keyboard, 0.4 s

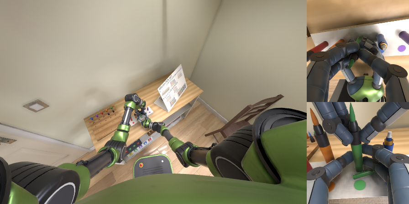R -126 873 427, -59 10 80, 81 0 59, 7, tips 0 -13 145, 12 11 145, -12 12 145. L -123 832 431, -15 99 -4, 92 16 36, 1, tips 0 9 145, 12 -7 146, -12 -12 146. Base. Camera 939, 0 84 54, 100 0 0

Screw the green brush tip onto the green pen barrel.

R> x7 L> d1 r1 s1 e15 x1 index 0 1 -1
